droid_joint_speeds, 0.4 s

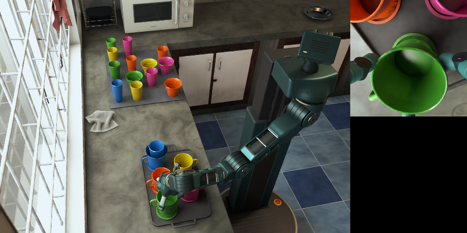R joints 72 58 53 -48 -98 -111, 168 -581 116, -12 -6 -99, 88 45 -13, 82, tips 0 -49 152, 43 25 152, -43 25 152. Torso joints 598. Base. Camera 969 -734 1375, -70 16 -69, 21 98 1

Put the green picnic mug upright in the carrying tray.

[0.00, 0.01, -0.02, 0.00, 0.01, 0.01, 0.54, 0.000, 0.000, 0.000, 0.000, 0.000, 0.002, 0.000, 0.000, 0.000, 0.000, 0.000, 0.000, 0.000]
